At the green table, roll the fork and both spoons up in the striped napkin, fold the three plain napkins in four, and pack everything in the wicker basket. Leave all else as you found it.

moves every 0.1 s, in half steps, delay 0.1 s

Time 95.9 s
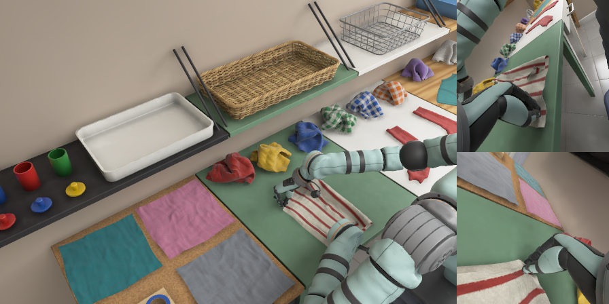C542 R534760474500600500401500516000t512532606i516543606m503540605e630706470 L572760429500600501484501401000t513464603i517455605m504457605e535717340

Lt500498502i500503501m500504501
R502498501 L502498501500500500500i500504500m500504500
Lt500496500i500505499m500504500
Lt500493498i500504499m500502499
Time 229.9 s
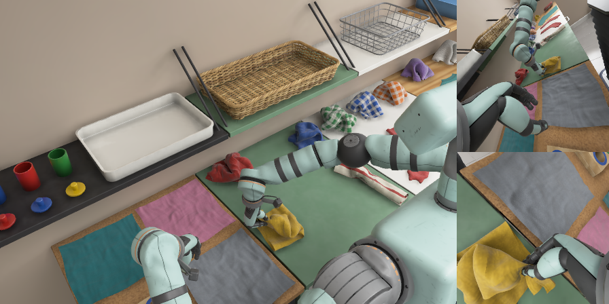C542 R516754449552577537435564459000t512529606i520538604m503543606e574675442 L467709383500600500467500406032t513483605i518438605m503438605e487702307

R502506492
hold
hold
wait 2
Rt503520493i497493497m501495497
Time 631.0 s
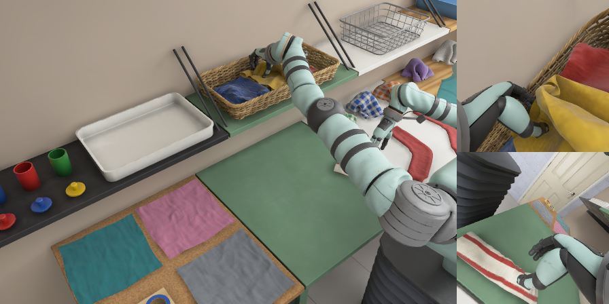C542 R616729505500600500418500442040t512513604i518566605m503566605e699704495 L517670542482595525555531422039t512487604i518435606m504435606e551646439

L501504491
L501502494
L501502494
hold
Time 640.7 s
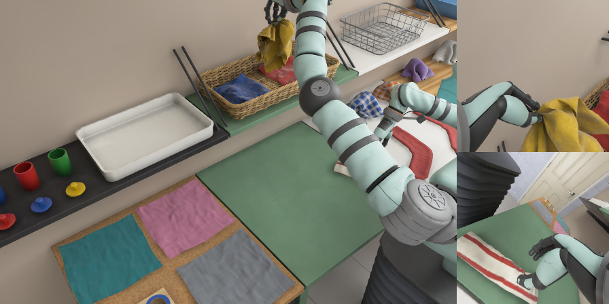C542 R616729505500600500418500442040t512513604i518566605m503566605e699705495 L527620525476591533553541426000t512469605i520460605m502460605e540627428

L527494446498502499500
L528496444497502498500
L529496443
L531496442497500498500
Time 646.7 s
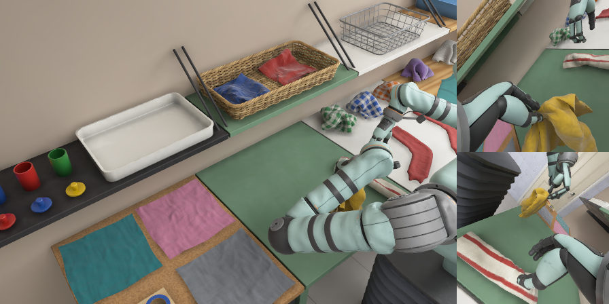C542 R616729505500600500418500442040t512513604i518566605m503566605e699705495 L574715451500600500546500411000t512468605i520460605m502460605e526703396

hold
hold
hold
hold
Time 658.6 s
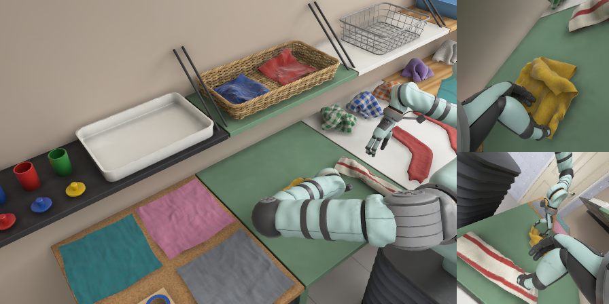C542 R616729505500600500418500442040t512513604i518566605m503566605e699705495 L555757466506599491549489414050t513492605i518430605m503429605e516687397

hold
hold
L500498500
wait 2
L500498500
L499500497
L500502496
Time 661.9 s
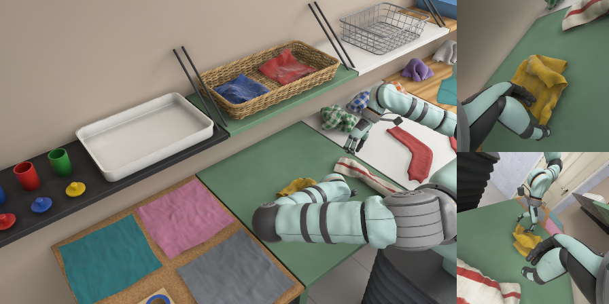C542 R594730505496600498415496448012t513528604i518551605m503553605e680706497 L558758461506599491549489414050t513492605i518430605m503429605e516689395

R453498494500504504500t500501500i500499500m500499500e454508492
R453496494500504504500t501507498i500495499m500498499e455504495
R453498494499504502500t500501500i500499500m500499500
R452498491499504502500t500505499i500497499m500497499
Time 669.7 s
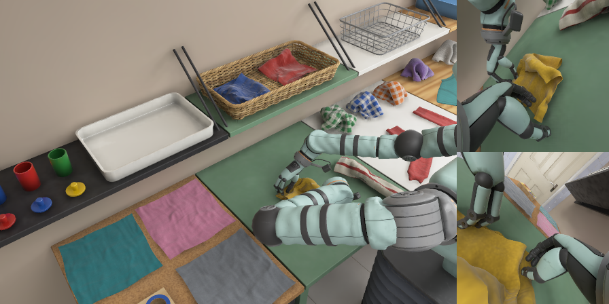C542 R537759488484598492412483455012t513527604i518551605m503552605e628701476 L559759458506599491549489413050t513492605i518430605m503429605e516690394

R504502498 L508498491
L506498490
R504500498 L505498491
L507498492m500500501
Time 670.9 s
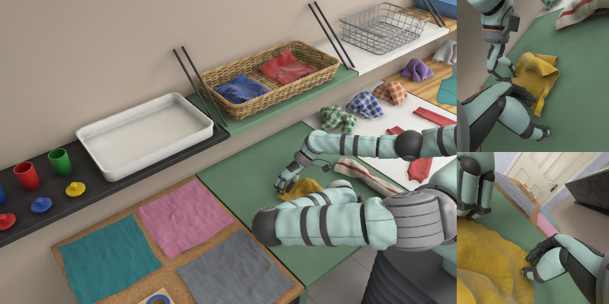C542 R537759488484598492413483455012t513527605i518551605m503552605e628701476 L561759456504600493549492413050t513492605i518430605m503429606e516691393

Rt500497500 L504502498514500508500
L503502499512500507500
L503500499507500504500
hold
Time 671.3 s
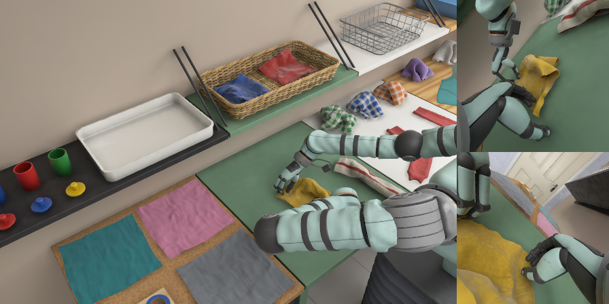C542 R537759488484598492413483455012t513527604i518551605m503552605e628702476 L561760456499600501549501413050t513492605i518430605m503430605e517694390

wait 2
Rt501498501i500499500
Rt501506498i500495498m500498499 L502498501m500500499
R504502498t501512496i499491497m500496498
Rt501514496i499491497m500495499 L503498499m500499500
Rm500497499 L503498499
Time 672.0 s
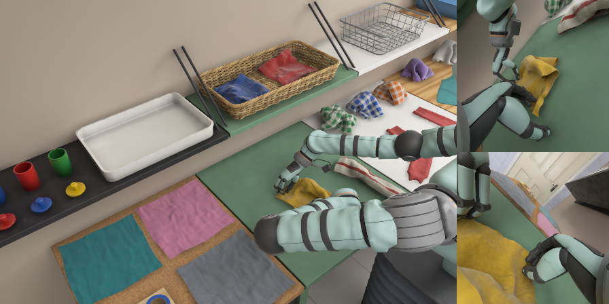C542 R537760488485598492412483455004t513532602i518546604m503550604e627702476 L561760456499600501549501413050t513492605i518430605m503430605e517694391

Rt501505499i500497499
R504498498t501500500i500499500m500500501 Lt500498500i500503500m500502500
Rt500498501 L502498501t500495500i500505500m500505500
R503498499t500496501i500500501m500501501 L500498504i500505500
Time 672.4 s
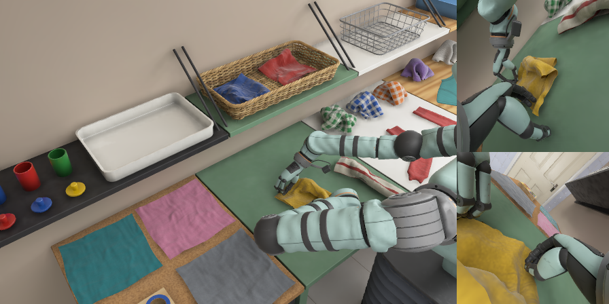C542 R537760488484598492413483455000t513537602i517545604m503547604e627701476 L561760456499600501549502413048t513492605i518431605m503430605e517694391

R503500499t500496502i500500501 L500498504t500496500i500505500m500505500
Rt500495502i500501501 L500498504t500496500i500505500m500505500
L500498504t500496500i500505500m500505500
L497498505t500496500i500505500m500505500
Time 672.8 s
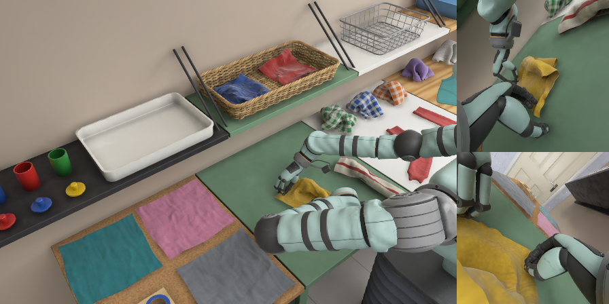C542 R537760488484598492413482455000t513536602i517545605m503548604e627701476 L561760457499600501549502413037t513486605i518437605m503436605e517694391

L497498505t500496500i500505500m500505500
Rt500495502 L498498503t500495500i500505500m500505500
L500498504t500495500i500505500m500504500
Rm500500501 L500498504t500495500i500505500m500505500
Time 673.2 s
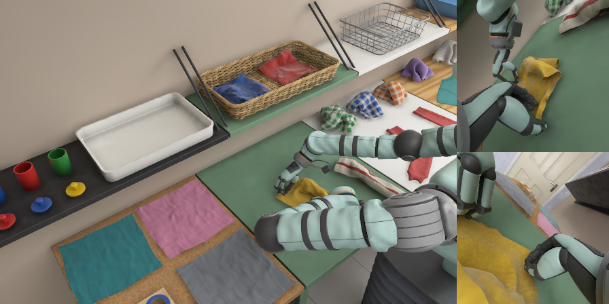C542 R537760488484598492413482455000t513536602i517545605m503548604e627701476 L560760458499600501549502413028t513482605i518442605m503441605e517693391

L500498504t500495500i500505500m500505500
L498498503t500495500i500505500m500505500
L498498503t500495500i500506500m500505500
L500500504t500495500i500506500m500505500
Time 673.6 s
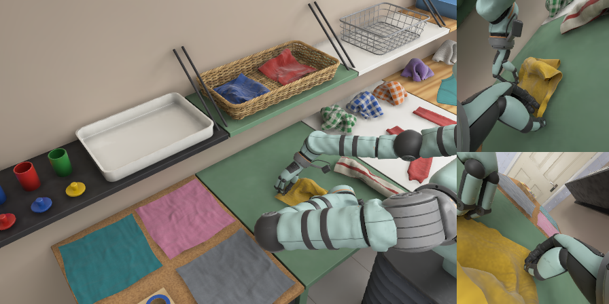C542 R537760488484598492413482455000t513536603i517546605m503548605e627701476 L560760459499600501549502413017t513477605i518447606m503447605e517693392

L500500504t500495500i500506500m500505500
L498500503t500494500i500507500m500505500
L498502503t500494500i500507500m500505500
L500502504500500500500t500494500i500508499m500505500
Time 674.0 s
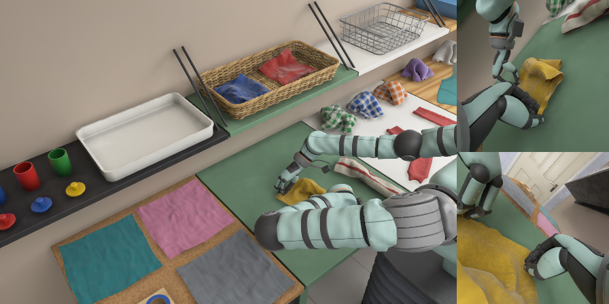C542 R537760488484598492413482455000t513536603i517546605m503548605e627701476 L559760460499600501549502413006t513471605i518453606m503453605e517693392

Lt500494500i500507498m500505500
Lt500492499m500505500
L500502500t500494499m500506500
Lt501488497i499506498m500503499
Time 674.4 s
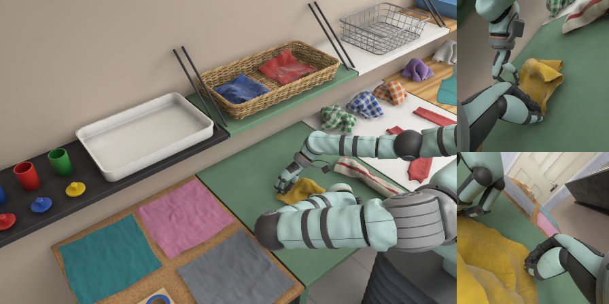C542 R537760488484598492413482455000t513536603i517546605m503548605e627701476 L559760461499600502549502413000t513469606i518457606m503457606e517693393

Lt501481494i498510496m501505497
Lt502476491i498514494m501506496
hold
R504500498502500497500t499492502i501504501m500503500
R503498499504500493500t499486502i501510501m500509500
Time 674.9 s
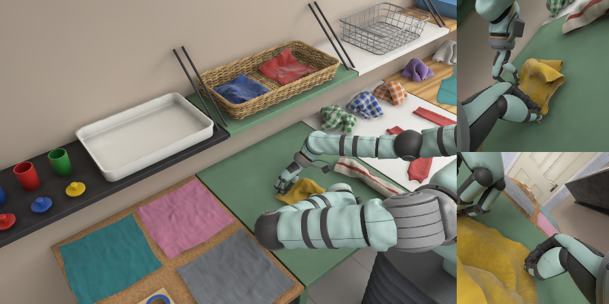C542 R537760488485599492412483455000t513536603i517546605m503548605e626701476 L559760461499600501549502413000t511463605i517460605m504460605e517693393

R504496500504500493500t499482502i500515500m500513500
R504496500504500493500t500483502i500514500e493484505
R504498500503500495500t500485501i500508500e493484505
Rt500486501i500503500e495492501
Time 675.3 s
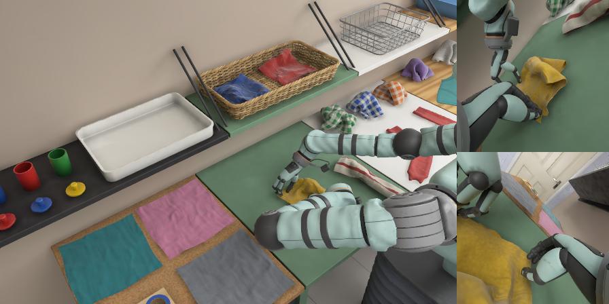C542 R537759488489599495412488454022t513525604i518559605m503559605e626699476 L559760461499600502549502413000t510461604i517462604m504460605e517693393

Rt500488500
hold
Rt500492500
hold
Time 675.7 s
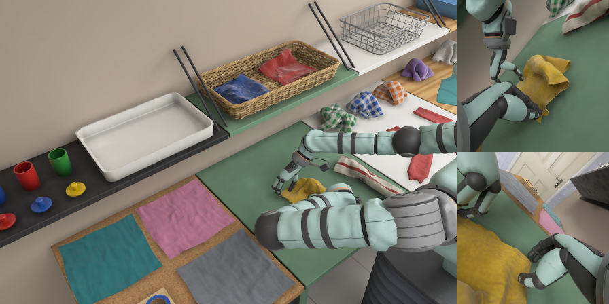C542 R537759488490599496412489454034t513515604i518562605m503561605e625698477 L559760461499600502549502413000t510461604i517462604m504460605e517693393

Rt500495501
Rt500496501
Rt500497501
R505498499t500498501
R505492499t500499501 L501500498501500498500
R506482501 L501500498503500495500
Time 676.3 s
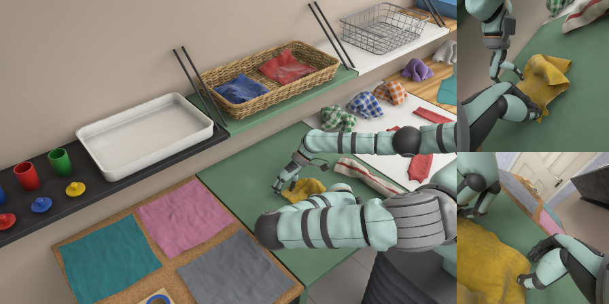C542 R537759488490599496412489454036t513513605i518562605m503561605e626698477 L559760461499600502549502413000t510461604i517462604m504460605e517693393

R506472501t500502500 L499500497504500493500
R507466500t500504500 L499500497505500491500
R509464501t500504499 L499500497506500490500
R509466501 L499500497506500490500
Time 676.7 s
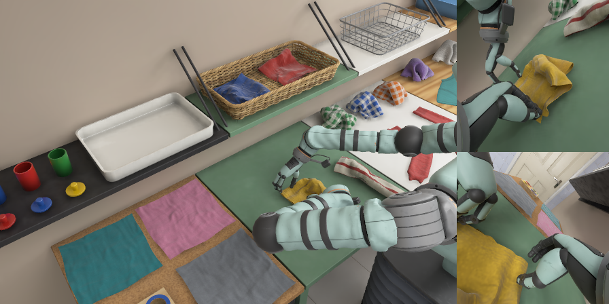C542 R538754488490599496412489454035t513514605i518562605m503561605e629700480 L559760461504600504549502413000t510461604i517462604m504460605e516692390

R512470503 L499500497506500490500
R515474502 L499500497506500490500
R521478503499498497500 L499500497506502490500
R527480502 L500500496507502488500
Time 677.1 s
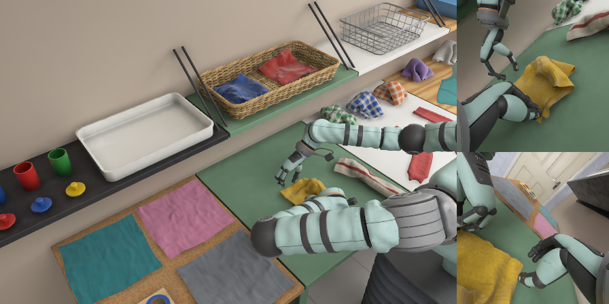C542 R540748489490599496412489454032t513517604i518562605m503561605e633701483 L558760461512599509549502413000t511461604i517462604m504460605e515692386

R533480503501498498500 L499500497507500488500
R538482501501496498500 L501500498506500490500
R539484500 L502500497506500490500
R537488496501498498500 L499500497507500488500
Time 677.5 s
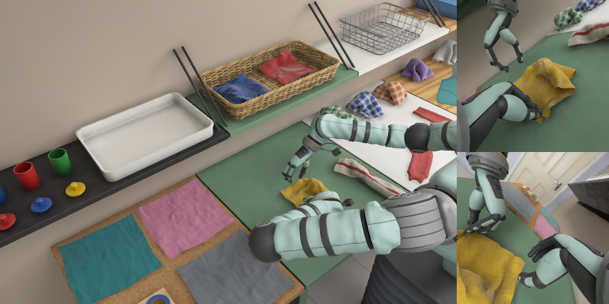C542 R547744490492600496412491453032t513517604i518562605m503561605e640703487 L558760461520597513549502413000t511461604i517462604m504461605e514691382

R535490492502498497500 L499500497507500488500
R531492490 L499500497506500490500e496496491
R529498486499498497500 L501500498506500490500
R527500481500498496500 L501500498505500491500
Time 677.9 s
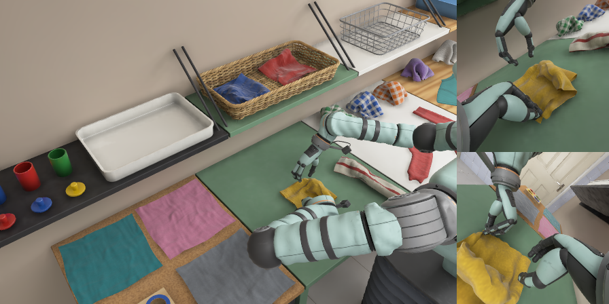C542 R555743488494600497413493451032t513517604i518562605m503561605e648706490 L558759460529594519549502413000t511461604i517462604m504461604e513690378

R526500478502498497500 L501498498505500491500
R529502478502496497500 L499498497505500491500
R530504476502496497500 L499500497505500491500
R528506475502498497500 L501500498505500491500
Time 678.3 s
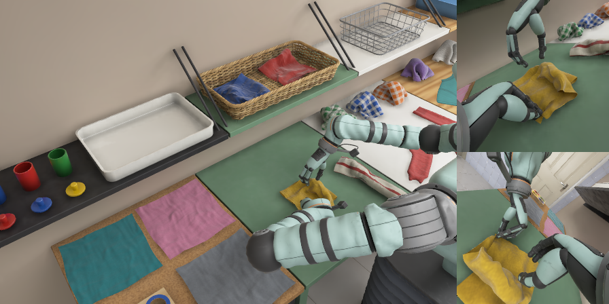C542 R561743483496600499414496449032t513517604i518562605m503561605e654708490 L558759460536591522549502413000t511461604i517462604m504461605e512691375

R526506476500498496500 L501498498505500491500
R524506479500498496500 L501498498505500491500
R521508480502498497500 L501500498505500491500
R516512479503498495500
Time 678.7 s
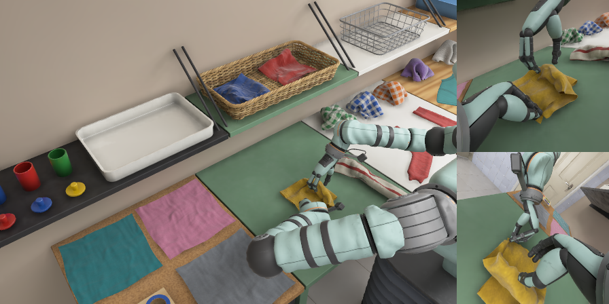C542 R565745479499600500414499448032t513517604i518562605m503561605e657710490 L558759460541588525549502413000t511460604i517462604m504461605e512691373

R511516481504500493500
R507520483504500493500
R505522484503500495500
R503516488502500497500
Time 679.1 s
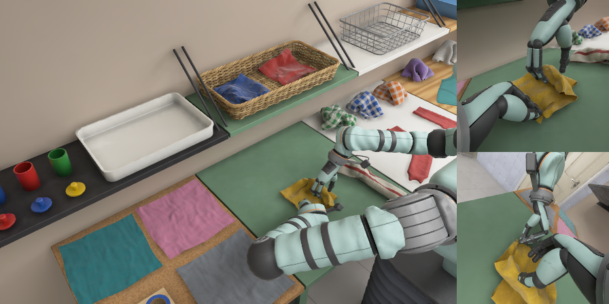C542 R568749475504600502415504448032t513517604i518562605m503561605e657711489 L558759460543587526549502413000t511460604i517462604m504461605e512691372

R502508492
R501502498501500498500
hold
hold
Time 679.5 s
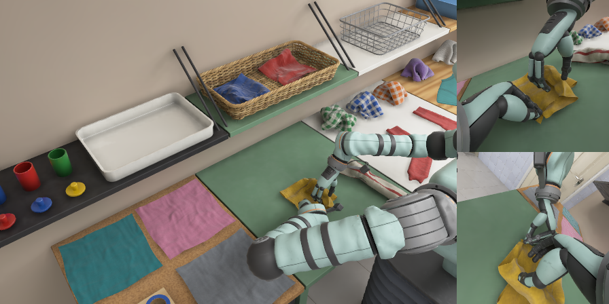C542 R568752473506600504415507448032t513517604i518562605m503561605e656712488 L558759460543587526549502413000t511460604i517462604m504461605e512691372

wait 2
R503500499
R503504499
R504508498
R504512498
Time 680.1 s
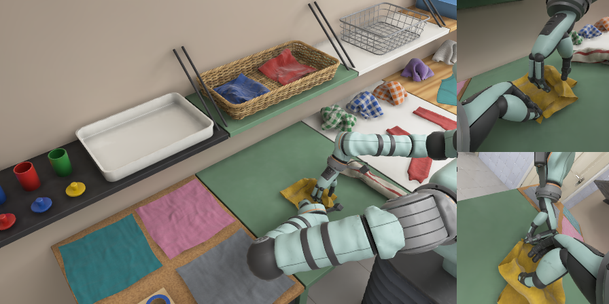C542 R568753474506600504415507448032t513517604i518562605m503561605e657713487 L558759460543587526549502413000t511460604i517462604m504461605e512691372

R503512499
R503512499
R504510500
R504506500
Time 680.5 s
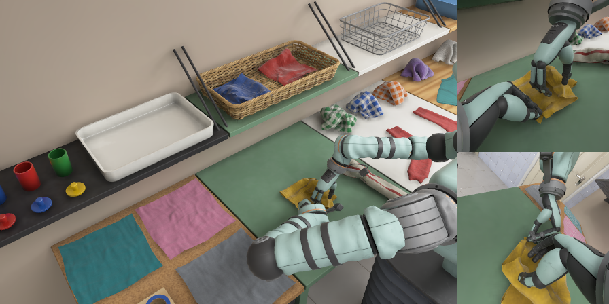C542 R568756473506600504415507448032t513517604i518562605m503561605e657713486 L558759460543587526549502413000t511460604i517462604m504461605e512691372

R503502499
hold
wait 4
R500498500
hold
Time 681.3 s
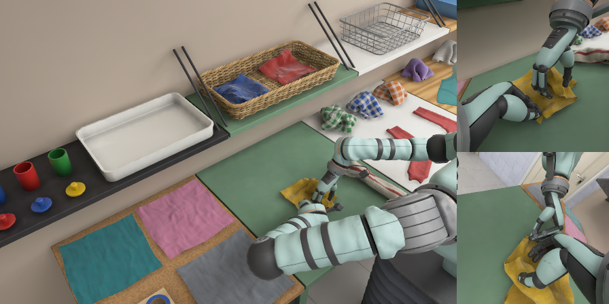C542 R569757473506600504415507448032t513517604i518562605m503561605e657714486 L558759460543587526549502413000t511460604i517462604m504461605e512691372

hold
hold
R504496500499500502500t500504500i500495500m500495500
R506496501
R506496501499500502500t500504500i500495500m500495500
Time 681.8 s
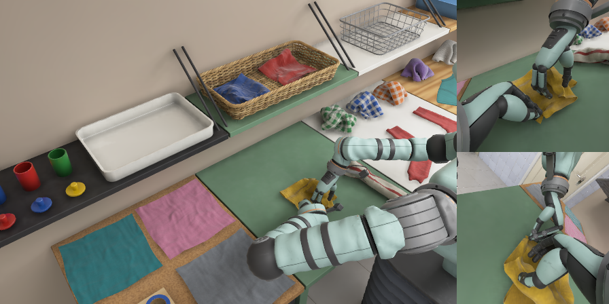C542 R569757474505600503415506448028t513519604i518560605m503559605e658714486 L558759460543587526549502413000t511460604i517462604m504461605e512691372

R506498501t500504500i500495500m500495500
R505498503499500502500i500495500m500495500
R505496503498500503500t500504500i500494500m500495500
R506496501t500504500i500494500m500494500
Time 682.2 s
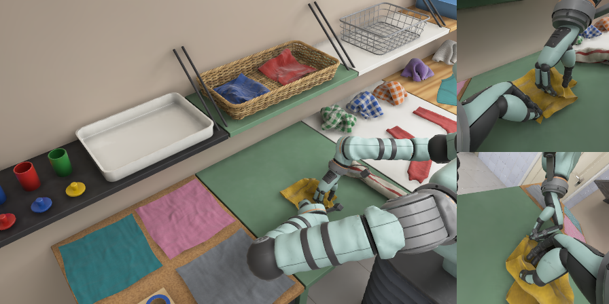C542 R570757474504600502415505448018t513523604i518553606m503553605e659714486 L558759460543587526549502413000t511460604i517462604m504461605e512691372

R506498501499500502500t500504500i500494500m500494500
R506498501499500502500t500504500i500494500m500494500
R506496501499500502500t500504500i500494500m500494500
R504496500499500502500t500504500i500494499m500494499
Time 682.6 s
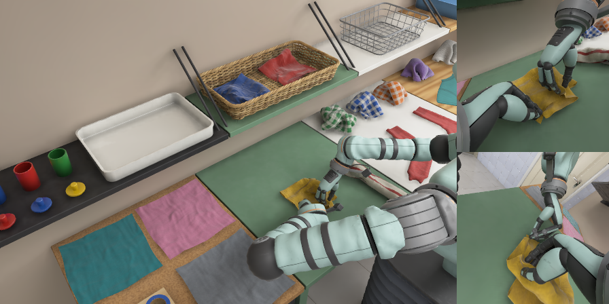C542 R570757475503600502415503448008t513527604i518547606m503547606e660715486 L558759460543587526549502413000t511460604i517462604m504461605e512691372

R504498500499500502500t500504500i500493498m500494499
R505498503498500503500t500505500i500494498m500494500
R505496503t499505500
R506496501
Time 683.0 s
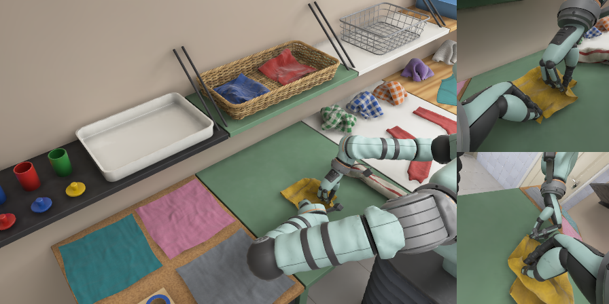C542 R571757475501600500414501448000t513529605i518542605m503540606e662715486 L558759460543587526549502413000t511460604i517462604m504461605e512691372

R506498501499500502500t500508498m501496498
Rt501514495i499493497m501494496
Rt501518493i498490496m501493496
hold
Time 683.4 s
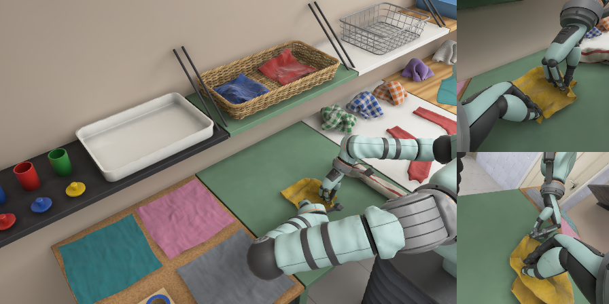C542 R572757475500600500415500448000t513530605i519542605m503539606e663715486 L558759460543587526549502413000t511460604i517462604m504461605e512691372

hold
hold
R503496499501500503500
R504494500500500504500
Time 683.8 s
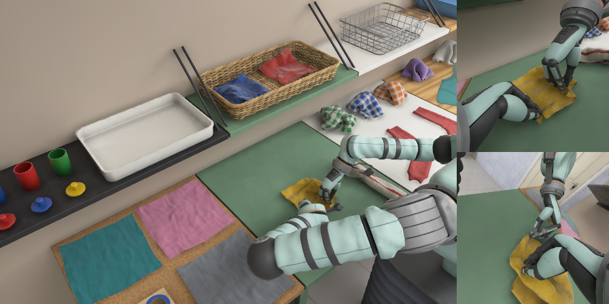C542 R572757475500600500415500448000t513530605i517542605m503539606e663715486 L558759460543587526549502413000t511460604i517462604m504461605e512691372

R505490503497500505500
R507488504496500507500
R509490505495500509500
R510490506494500510500
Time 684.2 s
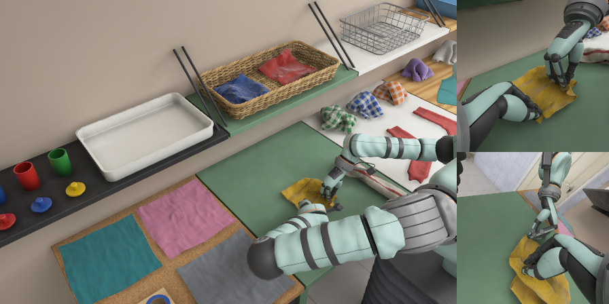C542 R573756476494600497415494448000t513530605i517542605m503539606e666716486 L558759460543587526549502413000t511460604i517462604m504461605e512691372

R510490506493500512500
R510494506493500512500
R510496506493500512500
R509498505493500512500
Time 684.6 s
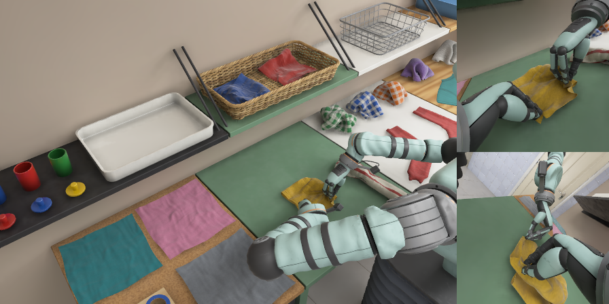C542 R574754478485599492416483449000t513530605i517542605m503539606e671718485 L558759460543587526549502413000t511460604i517462604m504461605e512691372

R509500505494500510500
R509498508494500510500e512512486
R510498506491500511500
R509498505493500512500
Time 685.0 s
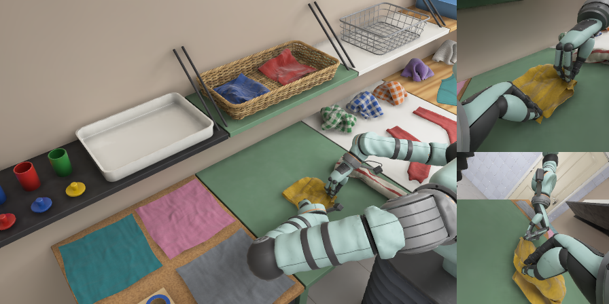C542 R576755479477596486418473450000t513530605i517542605m503539606e675720483 L558759460543587526549502413000t511460604i517462604m504461605e512691372

R509500505494500510500
R507500504496500507500
R505500503497500505500
R503498502498500503500
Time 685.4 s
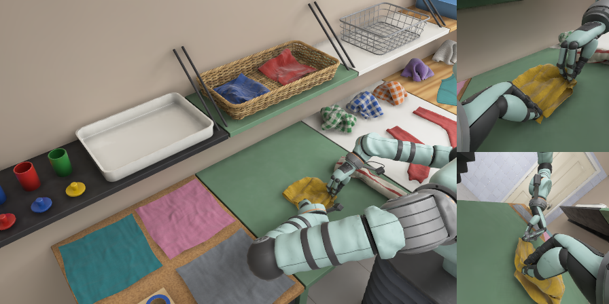C542 R577755480471594483419466451000t513530605i517542605m503539606e677722481 L558759460543587526549502413000t511460604i517462604m504461605e512691372

R503498499499500502500
hold
hold
L503498499
L502496501499500502500
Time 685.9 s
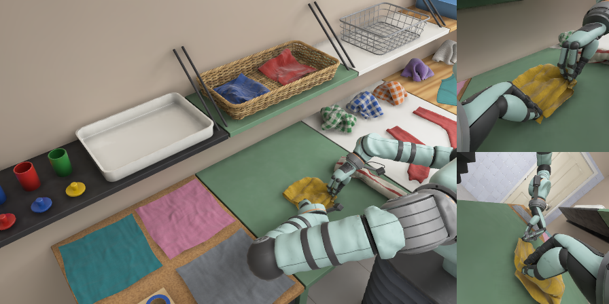C542 R577755480470594482420466451000t513530605i517542605m503539606e677722481 L558759460543587526549502413000t511460604i517462604m504461605e512691372

R499496497 L502492501499500506500
R499498497499500502500 L502488501498500508500t504485494
R499498497 L503486502495500509500
L503486502496500511500
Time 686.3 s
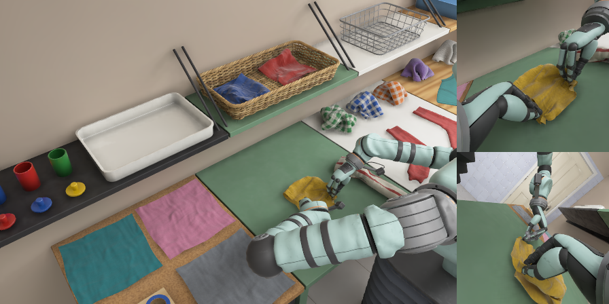C542 R577755480470594482420465451000t513530605i517542605m503539606e677722480 L558758461538589524549502413000t511460604i517461604m504460605e512690375

R501498498499500502500 L502486504496500511500
L501488503496498511500
R501498498499500502500 L500488504496498511500t502503500i501497501m500498500
L499490506497496510500
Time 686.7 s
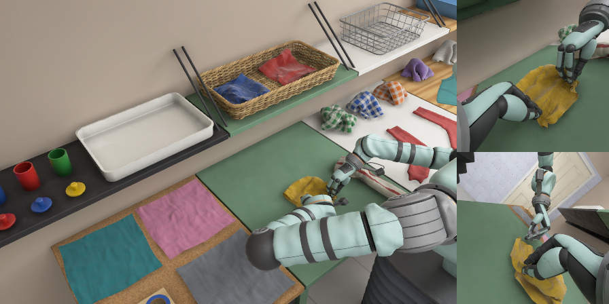C542 R576755480469593481420464452000t513530605i517542605m503539606e677722480 L557755461530593521549504413000t511461604i517461604m504460605e512689378

R500500500499500502500 L496490507497494510500t502502500e501494519
L492490509497494510500t501500500
R501498498498500503500 L492492509497494510500t501499499
R501498498 L492494509497494510500m499500500
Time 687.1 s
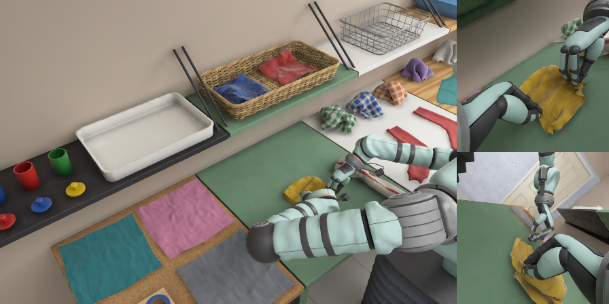C542 R576756480468593480421462452000t513530605i517542605m503539606e676722480 L556754463523595520553505415000t511462604i518459605m503458605e512688381

L494494510497494510500i501499500
R502498501499500502500 L494494510498494511500t501499499i501500500
R502500501498500503500 L494498510498494511500
L492500509498494508500i501499500
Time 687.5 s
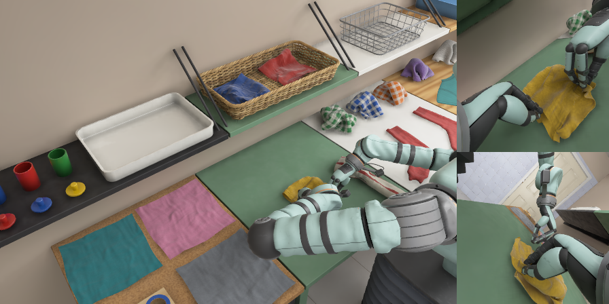C542 R576756480466592479422460452000t513530605i517542605m503539606e676723479 L554754466515597519556507417000t511462603i519460605m502458605e513689384

R501498498499500502500 L493504508498492508500t500499499
R501498498498500503500 L495506509498492508500
L495506509498494508500
L496506507498494508500i501497501
